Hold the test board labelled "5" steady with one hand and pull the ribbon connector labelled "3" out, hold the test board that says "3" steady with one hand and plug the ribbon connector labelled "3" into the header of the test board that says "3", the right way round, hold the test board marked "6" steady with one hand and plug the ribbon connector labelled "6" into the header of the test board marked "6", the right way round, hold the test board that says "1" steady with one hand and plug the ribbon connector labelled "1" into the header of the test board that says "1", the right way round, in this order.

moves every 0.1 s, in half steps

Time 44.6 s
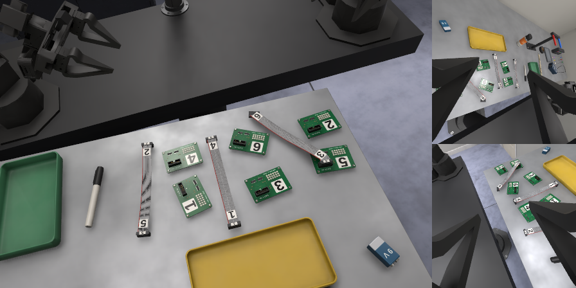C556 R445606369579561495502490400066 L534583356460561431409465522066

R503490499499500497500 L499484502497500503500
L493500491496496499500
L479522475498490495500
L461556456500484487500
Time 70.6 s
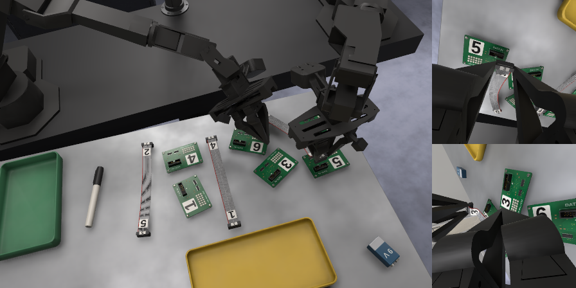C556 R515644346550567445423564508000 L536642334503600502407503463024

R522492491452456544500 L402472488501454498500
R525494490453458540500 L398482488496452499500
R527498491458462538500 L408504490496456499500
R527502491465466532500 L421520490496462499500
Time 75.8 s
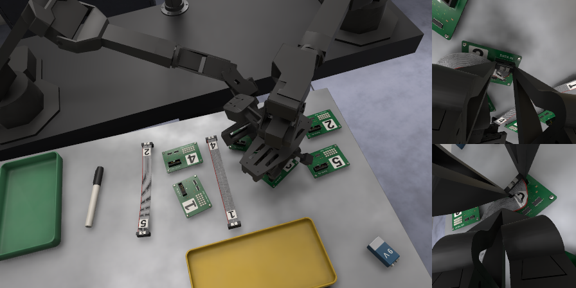C556 R520655341546565439411531466000 L516653332507600503426507434024

L496450492490500505500
L498468495492500504500
L499492497497500501500
L501496498
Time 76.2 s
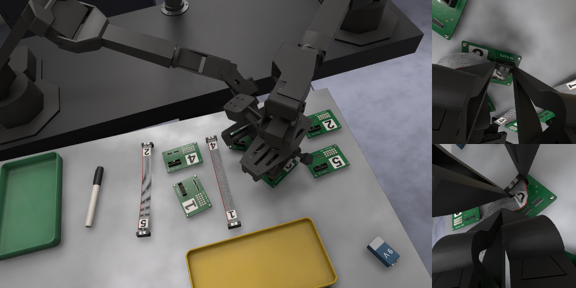C556 R520655341546565439411531466000 L516653332506600503426507434024

L500498500
hold
hold
L499492497
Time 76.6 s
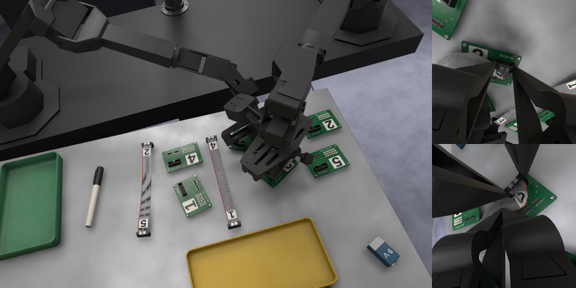C556 R520655341546565439411531466000 L516653332506600502425506434024

L499490497497500501500
L498492499
L499496497499500502512
L499494497
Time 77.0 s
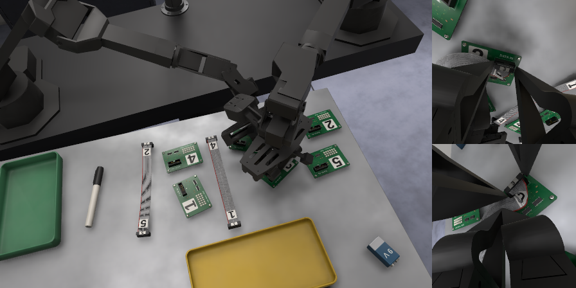C556 R520655341546565439411531466000 L516653332506600502425506434036

R494520504 L500486496
R499476502501500496500 L498460495497500501500
R504428501499500491500 L499426497495502502500
R499400508500500489500 L495378509485510501500
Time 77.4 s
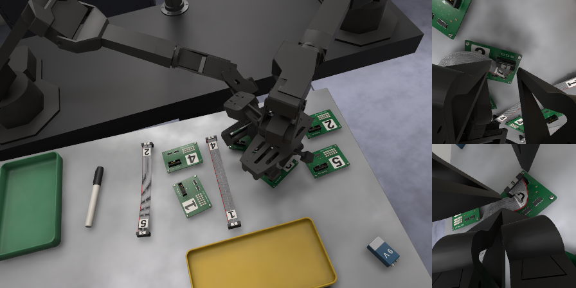C556 R520655341546565439411530466000 L516652333507600504425508434036

R489378517502500488500 L493334525474520501500
R465362526511502487500 L487294542463530501500
R436362534524504487500 L489286560460540500508
R406380542538506489500 L488308568454548498500
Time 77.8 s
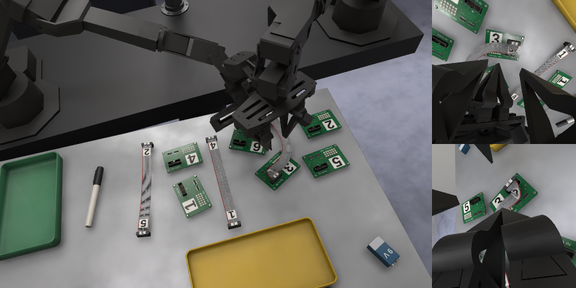C556 R513646345545570444411533470000 L515630339509599490416502446044

R382394544550508491536 L486330572451554495500
R366406545560512492500 L480364567447560493500
R361414543566514494500 L473396561445562493500
R368420539570516494500 L467436550445564493500
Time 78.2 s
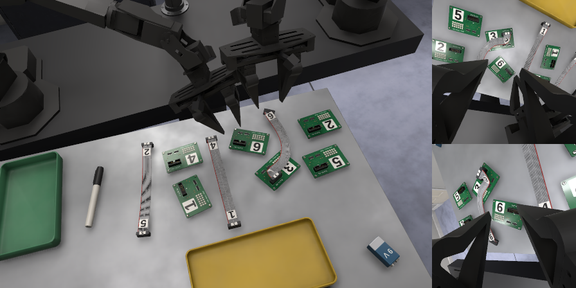C556 R493639353541585466409539487036 L512617348507593464403498476044

R381428535574516495500 L460470541444564495500
R399434531576516496500 L450510526444562495500
R418440527576516496500 L441546515446562495500
R434458523577518499500 L438584505455556494500
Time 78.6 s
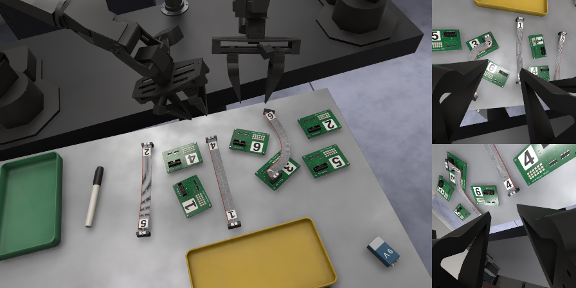C556 R478635358537593500408537510036 L505624352496581441400502509044

R451474518578518501500 L442610502464552493500
R471474510578516501500 L451618499473542492500
R490472503577516499500 L461620501480534491500
R513478494575516498500 L476594502
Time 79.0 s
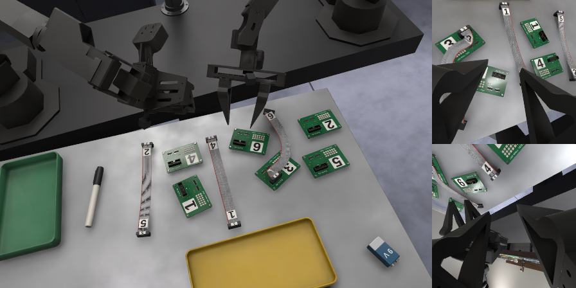C556 R473633360537586535409526532036 L498642352486571432404508528044

R530484488573516497500 L486570503493514495500
R542490485569514498500 L493542502
R549496484565514498500
R550498484558512498500 L497506501
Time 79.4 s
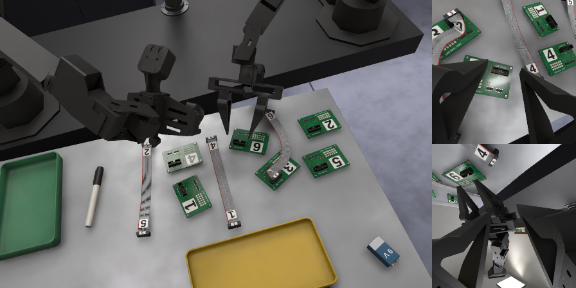C556 R478634359541568561412511546036 L497649352484571431406510532044

R547500483551510500500
R535496487535506498500
R523492489520504497500
hold
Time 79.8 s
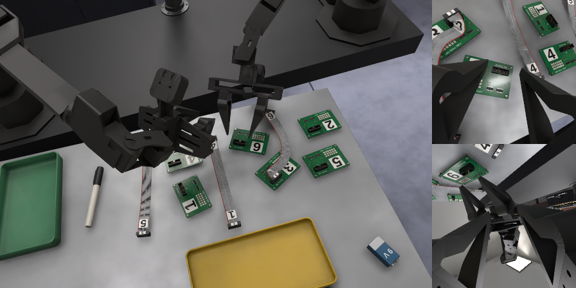C556 R482635357543556571414501551036 L497649352484571431406510532044

R508484495
L497498501
L500506500
L503514499
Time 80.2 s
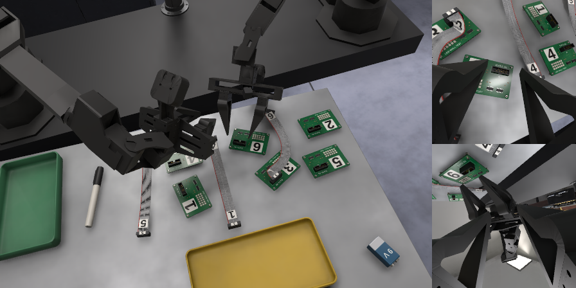C556 R483635357543555571414501551036 L497650352484570431406510532044

L503520499
R503486497499500497500 L503520497
L503516497
L501512496498500499500
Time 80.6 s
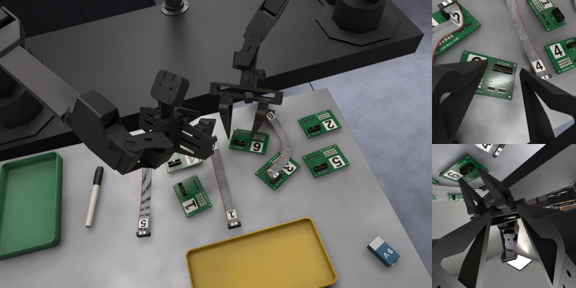C556 R483635357543555571414501551036 L498653352484570431406510532044

hold
L501502498500500500479
hold
R505486498
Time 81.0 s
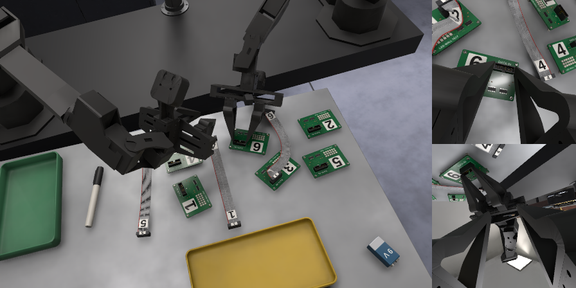C556 R483635357543555571414501551036 L498654351484570431406510532027

hold
L499494497499500502494
L499476497496502505500
L499460497495506507500
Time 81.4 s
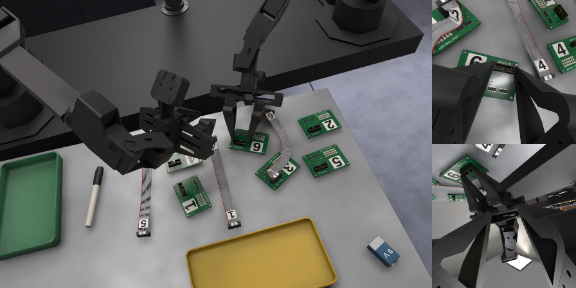C556 R483635357543555571414501551036 L498654351484570431406510533027

L498458499496522505500
L499458504499538504500
L497462508499550504500
L496466511500554506500
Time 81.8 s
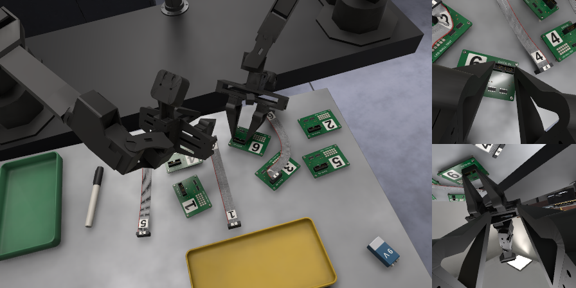C556 R483635357543555571414501551036 L498655353472573438415511551027

L497468509499544508500
L495468502497530509500
L497464497496514511500
L496462494495504509513
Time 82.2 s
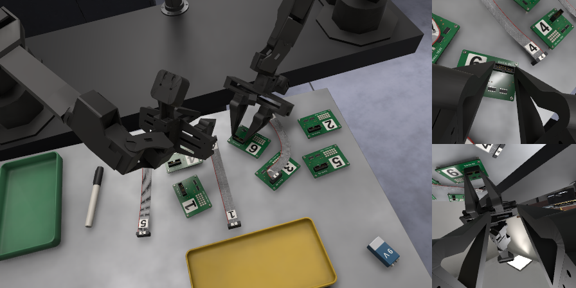C556 R483635357543555571414501551036 L498656355461574445426510566027

L496460494495500509500
L496460494
hold
R507488498 L496456492
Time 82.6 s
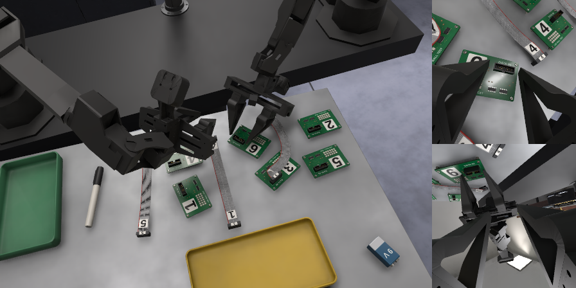C556 R483635357543555571414501551036 L498656355461574445425509566040

R520496503492500497500 L495440490
R535506509486502497500 L493418489
R548514515481504495500 L502396501498492506500
R551520519479504494500 L514384520506484502500
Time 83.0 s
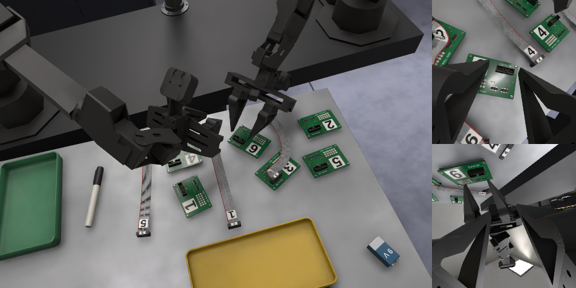C556 R487638358543560567414504552036 L499652355463575446425510565040

R537526516484502496500 L540402553519474494500
R521530512 L560430580533466486496
R511522506 L573456591539462482500
L578474590539462480500
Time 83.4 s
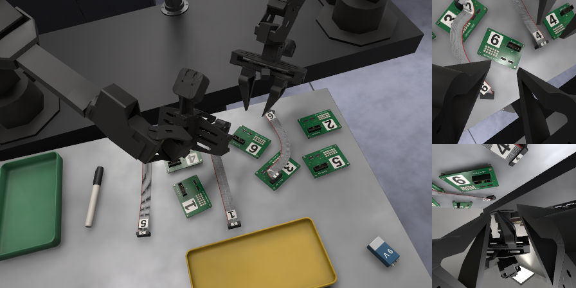C556 R490643360544563564415507552036 L509646366480587456415507552036

L566484575534468483500
R502498505500500500500 L551496559526474488500
L534516536516482491500
L518532515508490495500
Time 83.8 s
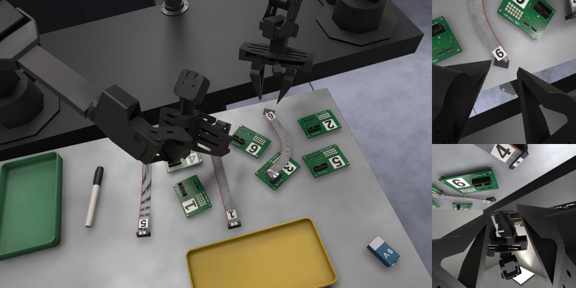C556 R490644360544563564415507552036 L518649375494594467409508541036

R503494503 L508528503
L504524500
hold
hold
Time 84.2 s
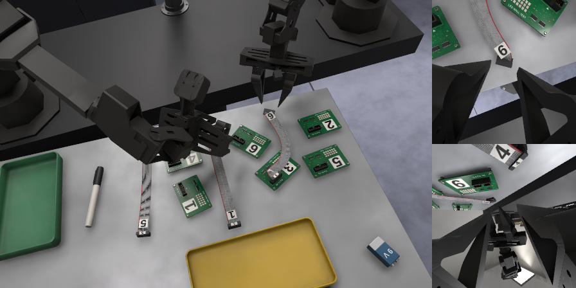C556 R490644360544563564415507552036 L518652375495595468409509540036

L501514498489504502500
L498526499480508503500
L494532500482508504500
L494530500488508504500
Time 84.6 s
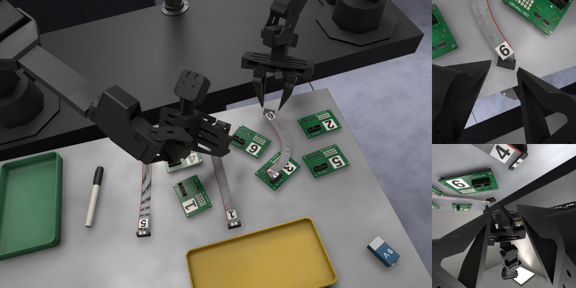C556 R490644360544563564415507552036 L518656375493592461409511541036

L496524500
L496516499
hold
hold
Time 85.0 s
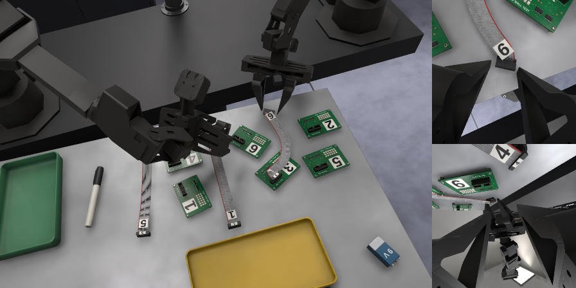C556 R490644360544563564415507552036 L518658374492591460410511543036

L500504500
hold
L500504500500500500464
hold
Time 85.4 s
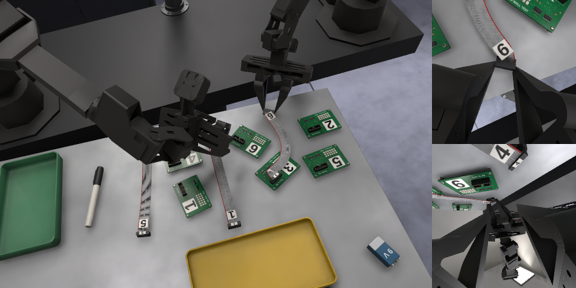C556 R490644360544563564415507552036 L517658374492591460410510543024

hold
hold
hold
hold
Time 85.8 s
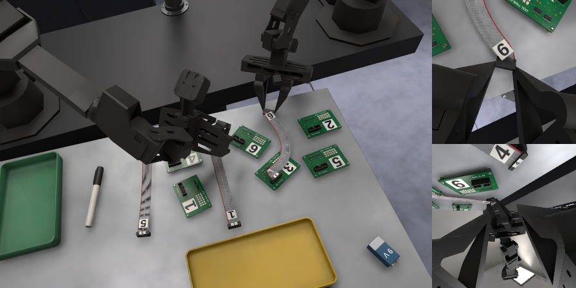C556 R490644360544563564415507552036 L517658374492591460410510543024

R500480483504498501500 L493464495497500503500
R496470464509494505500 L483430487493502508500
R491462448514492507500 L455422466484508513500
R488460445516492508500 L420422441472514519500
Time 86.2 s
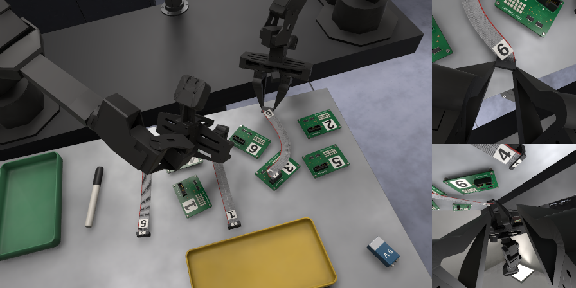C556 R489642356539561569413500549036 L515654373490590459411510544024

R496474464513494505500 L398434424463518525500
R504488489509494503500 L387448418461522526500
R509494503504496500500 L394464423464522523500
L402468430467520520500
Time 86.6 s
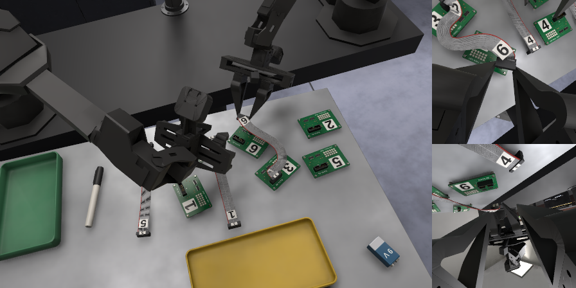C556 R488642353535559573412494547036 L500647362474579445414508551024

L418472440472516518500
L433474452477514515500
L452478468
L471480481489508507500
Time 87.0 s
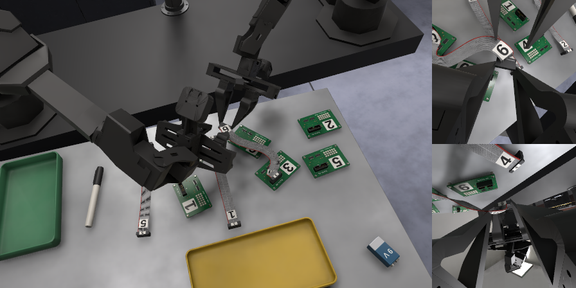C556 R488642354535559573412494547036 L491646355466572439417508555024

hold
hold
hold
R495490492501500498500
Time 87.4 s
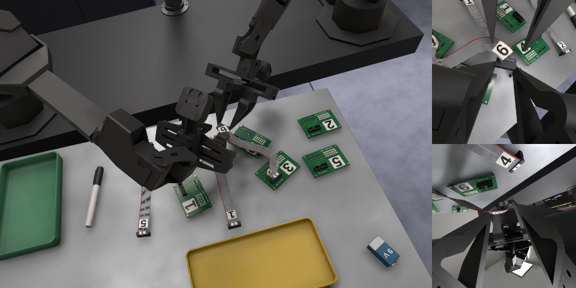C556 R488642354535559573412494547036 L491646355465571439418509556024

R485498482502502501500
R483506477
R488514481
R498516499
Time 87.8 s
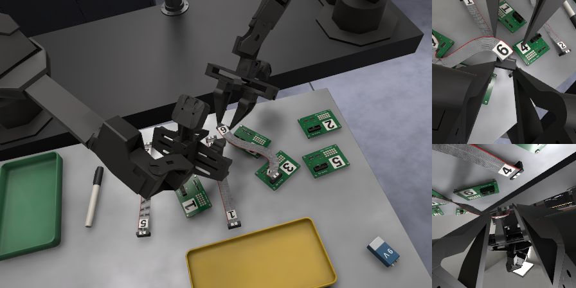C556 R486644351535559573412493548036 L491646355465571439418509556024

R508508518501500498500
R516482527498500493500
R522456532497500490500
R522446527495500490500
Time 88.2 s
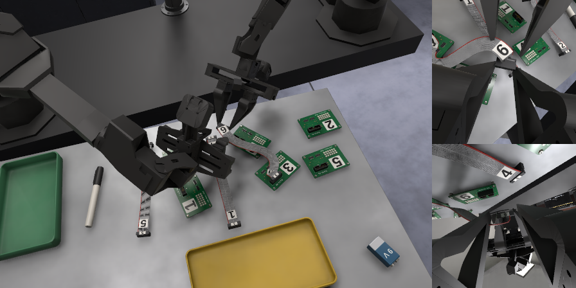C556 R488646354535558573412493547036 L491646355465571439418509556024

R520442520
R516442514
R513442511
hold
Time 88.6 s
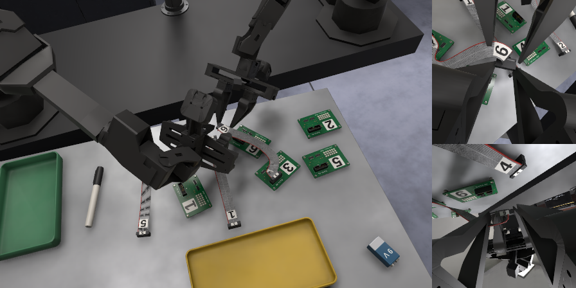C556 R489646356535559573412493548036 L491646355465571439418509556024

hold
R509444505
hold
hold
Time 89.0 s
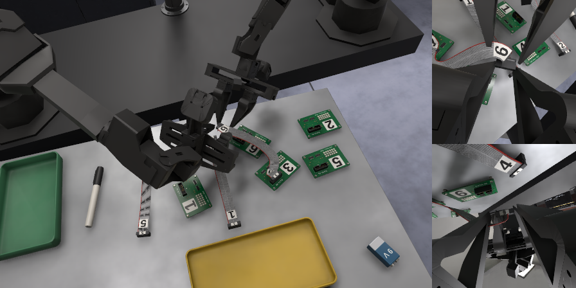C556 R489646356535559573412493548036 L491646355465571439418509556024

R509444505
R508442507495500490494
hold
hold
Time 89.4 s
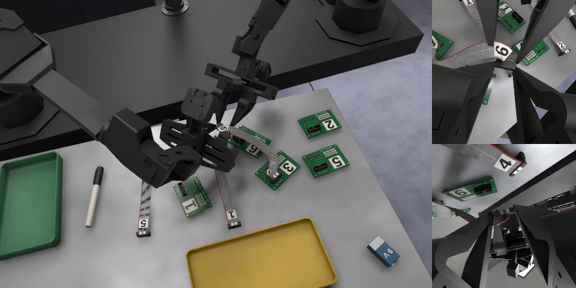C556 R489645356535559573412493548030 L490646355465571439418509557024

hold
R506446507495500490470
hold
hold
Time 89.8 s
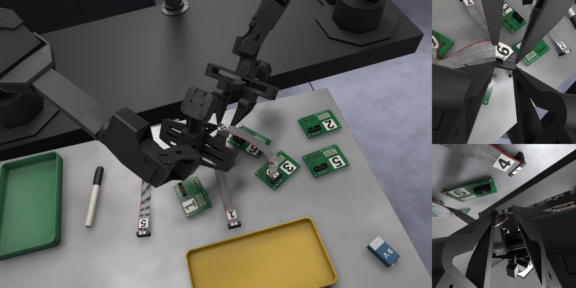C556 R489645356535559573413493548024 L491646355465571439418509556024

hold
hold
hold
L491486495497500503512
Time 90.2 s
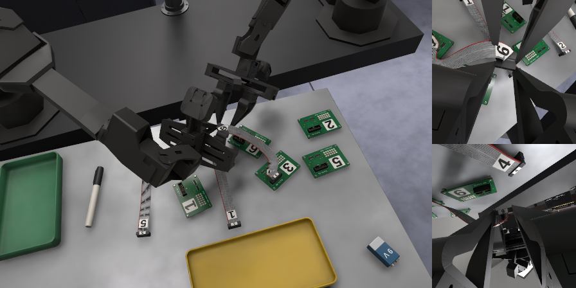C556 R489645356535559573413493548024 L491646355465571439418509556025

hold
hold
hold
R504442495495504490500 L499472504497502503500
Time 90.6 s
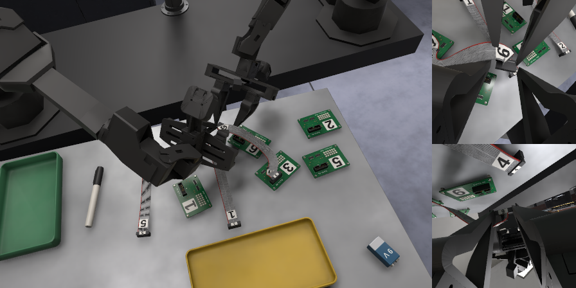C556 R489645357535559573412493548024 L491646355465571438418509556036

R498436482496508494500 L508448520495502507500
R497432473497518503500 L522436532493500502500
R503430475501528515500 L536428535491492490500
R509434482505536527500 L551446523493488485500
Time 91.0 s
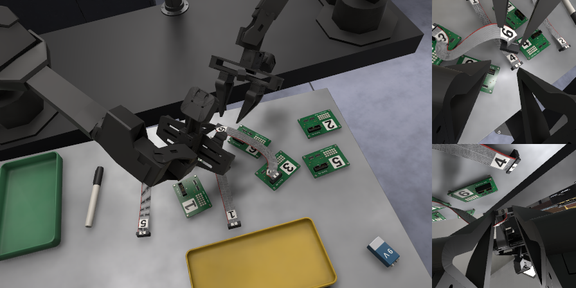C556 R488643354536560571419484556024 L495643359469572437417512555036

R514440490508542537500 L567482508496488488500
R519446494511546540500 L568514495501494498500
R522450498512550543500 L560540488504500508500
R522460499511552545500 L536542483506504513464
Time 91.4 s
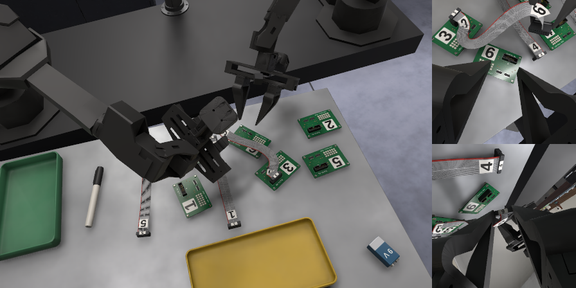C556 R489644354536564568445456571024 L504648359474574438416514552036

R521468501512552547500 L513538477
R521476501512552547500 L496534475
R519482501514552548500 L493528478
R519488501515554546500 L488514481
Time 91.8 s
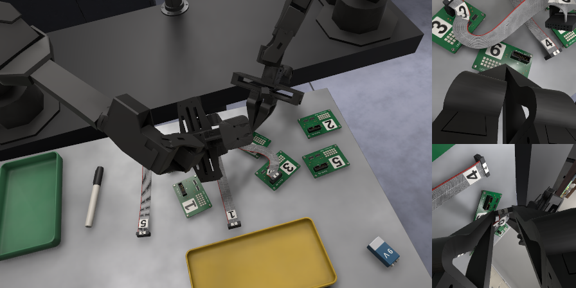C556 R491644354535569564484437576024 L505655356471575441416511554000

R519492501515556546500 L489504483497500501500
R518492502515556546500 L493504491
R518490502515556546500 L498510499501500498500
R518490502513556545500 L500514504503500497500
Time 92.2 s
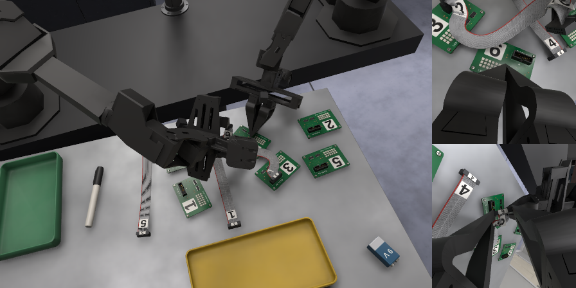C556 R492645354534572560527431568024 L505656356472575440416511554000

R519490501514558543500
R519488501515558542500
R519484501515560542500
R519480501513560539500
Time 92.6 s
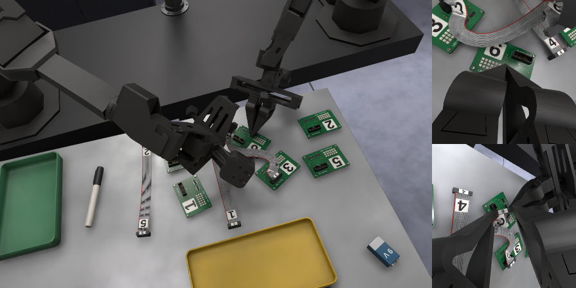C556 R494646354533576556564438546024 L505656356472575441416511554000

R519474501512560536500 L500514504
R519466501511562534500
R519454501512562532500
R519444501510562529500
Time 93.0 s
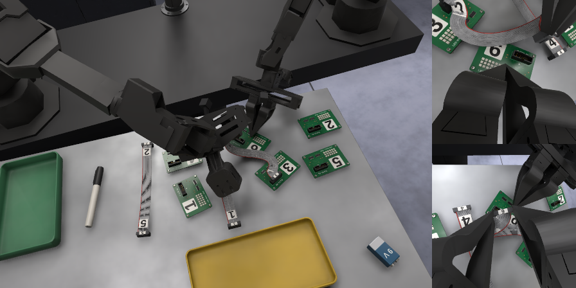C556 R495648355532579552588455513024 L505656356472575441416511554000

R521436501511562528500
R523432502510564525500
R523432500510564525500
R523434500509562522500
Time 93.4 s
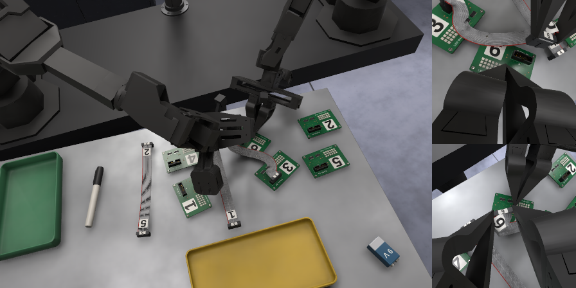C556 R496648355531582548595477476024 L505656356472575441416511554000

R522440499508558520500
R519456501508554520500
R514478503508546520500
R512492502507536515500
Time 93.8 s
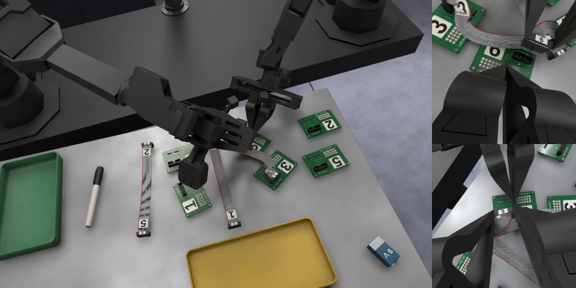C556 R497649355531584544586496449024 L505656356472575441416511554000

R512500502505524510500
R511504500502514505500
hold
hold
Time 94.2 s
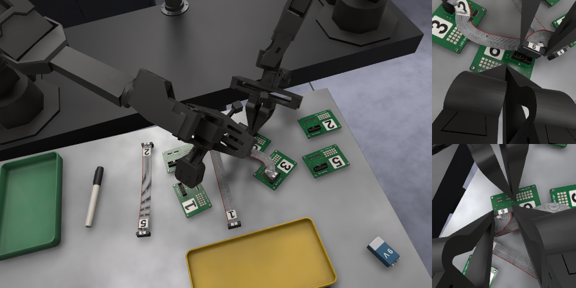C556 R497651356530585544581502442024 L505656356472575441416511554000

hold
hold
R508488501499500497500
R506494500498500499500
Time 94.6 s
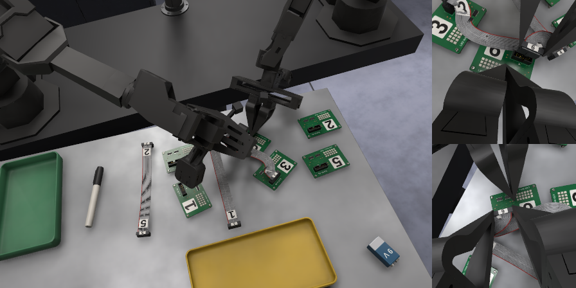C556 R497651356529585544581502442024 L505656356472575441416511554000

R504502501500500500500
R503504503
R503500503
hold
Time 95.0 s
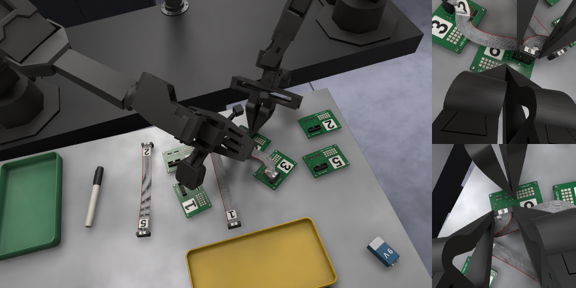C556 R497653356529585544581503442024 L505656356472575441416511554000

R503496503
hold
hold
R504492501
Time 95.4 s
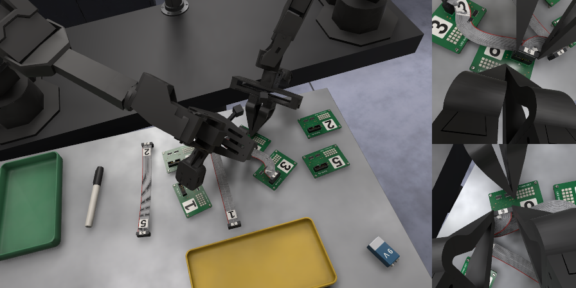C556 R497653356529585544581503442024 L505656356472575441416511554000

R504492500
R505492498
hold
R508490496
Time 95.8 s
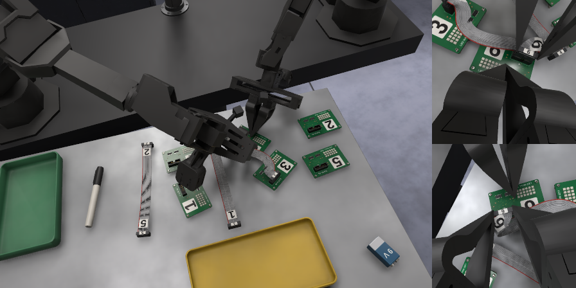C556 R497654356528585544581503442024 L505656356472575441416511554000

hold
hold
hold
R505496498501500498500 L502516507
